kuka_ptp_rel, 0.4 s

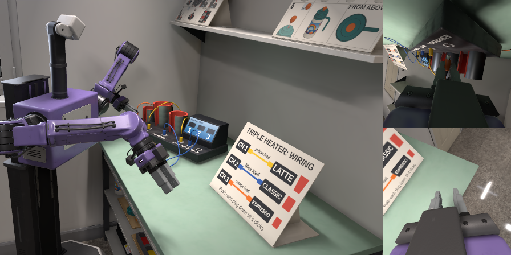R joints 125 57 64 95 56 74 -149, 658 -327 190, 68 -11 -73, -16 -99 0, 30. L joints 158 28 -110 135 118 -121 58, 138 532 108, 88 5 -47, -6 100 1, 14. Torso joints 629. Base. Camera 955 -1203 688, -26 91 -32, 95 29 6

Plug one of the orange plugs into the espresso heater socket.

R: PTP_REL {A1 0.00, A2 -0.17, A3 0.01, A4 -0.07, A5 -0.01, A6 0.07, A7 0.04}
L: PTP_REL {A1 -0.24, A2 0.17, A3 0.18, A4 -0.15, A5 0.32, A6 -0.20, A7 0.18}
L: GRIP(0.0)
